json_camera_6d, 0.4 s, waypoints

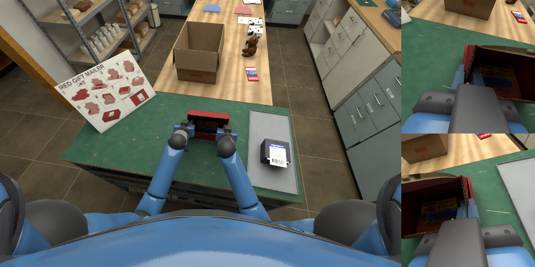R 136 -30 816, 15 -43 89, 98 16 -8, 6. L -64 -59 835, 14 -43 89, 99 13 -9, 20. Base. Head 0 58. Camera 769, 0 -53 -85
{"right": {"position": [0.136, -0.030, 0.816], "rotation": [0.109, -0.890, -0.444, 0.983, 0.162, -0.083], "gripper": 0.006}, "left": {"position": [-0.064, -0.059, 0.835], "rotation": [0.077, -0.894, -0.441, 0.987, 0.132, -0.093], "gripper": 0.020}, "base": [0.000, 0.000, 0.000], "head": [0.000, 1.013]}

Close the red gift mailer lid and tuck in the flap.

{"right": {"position": [0.135, -0.029, 0.817], "rotation": [0.107, -0.890, -0.442, 0.983, 0.161, -0.085], "gripper": 0.004}, "left": {"position": [-0.078, -0.044, 0.803], "rotation": [0.080, -0.894, -0.440, 0.988, 0.129, -0.082], "gripper": 0.032}, "base": [0.000, 0.000, 0.000], "head": [0.001, 1.013]}
